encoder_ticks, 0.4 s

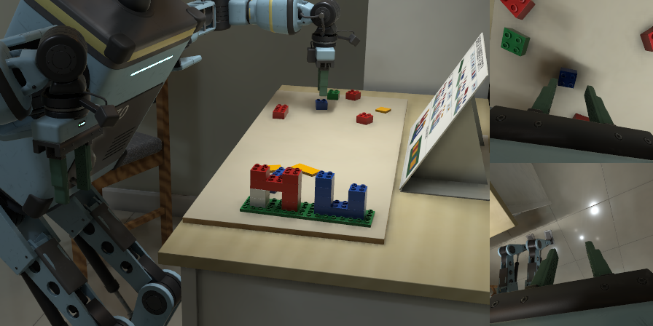R joints 139 101 -79 131 -74 112 -147, 293 -455 971, -1 0 -100, 0 -100 0, 46. L joints 136 102 -101 97 -92 92 -162, 343 636 849, 0 -1 -100, 39 -92 1, 46. Torso joints 328. Base. Camera 956 -1356 1436, -36 86 -36, 92 39 0
3625,3198,1148,3540,1211,3325,376,46,3591,3209,901,3156,1001,3100,208,46,328,0,0,2048

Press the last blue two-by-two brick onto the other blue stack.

3625,3198,1148,3540,1212,3325,376,46,3578,3209,891,3138,996,3078,194,46,328,0,0,2048
